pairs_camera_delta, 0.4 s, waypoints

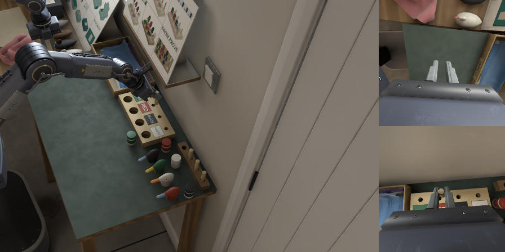R -121 -116 1734, 49 32 81, 43 72 -54, 12. L -537 -301 1784, -3 61 79, 90 -33 28, 18. Base. Camera 1362, 11 -64 -76

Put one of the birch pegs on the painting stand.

R: position x=-31 y=-39 z=+36 rotation rx=+0.1 ry=+0.0 rz=-0.1 grip=-12 | L: position x=+0 y=+0 z=+0 | base forward=+0 left=+0 turn_left=+0.0
